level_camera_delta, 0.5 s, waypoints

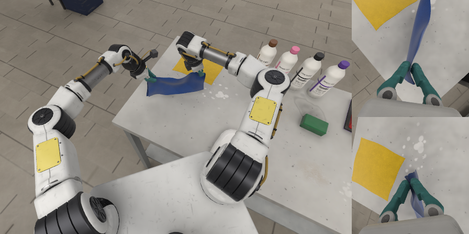R 111 624 582, 37 92 15, 19 9 -98, 2. L -100 624 546, 49 85 17, 19 9 -98, 2. Camera 775, 0 87 49, 100 0 0

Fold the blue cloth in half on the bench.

R502500501500500500499 L495500499500500500499
